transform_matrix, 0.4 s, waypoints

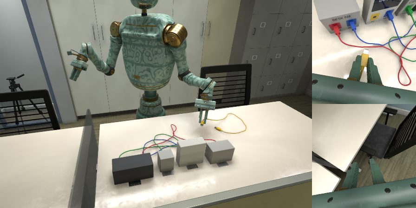R 457 -261 274, 64 0 -77, 0 -100 1, 27. L 180 517 106, 53 18 -83, 31 -95 -1, 14. Base. Camera 1019 817 685, -70 -53 -48, -60 80 0
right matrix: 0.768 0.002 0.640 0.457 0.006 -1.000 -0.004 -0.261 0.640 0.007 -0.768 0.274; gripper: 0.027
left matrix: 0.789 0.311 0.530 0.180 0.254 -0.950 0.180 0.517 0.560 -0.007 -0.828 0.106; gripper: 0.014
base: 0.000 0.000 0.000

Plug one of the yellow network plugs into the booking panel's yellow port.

right matrix: 0.769 0.003 0.640 0.457 0.006 -1.000 -0.004 -0.261 0.640 0.007 -0.769 0.274
left matrix: 0.672 0.588 0.450 0.293 0.485 -0.809 0.333 0.516 0.560 -0.005 -0.829 0.085; gripper: 0.000
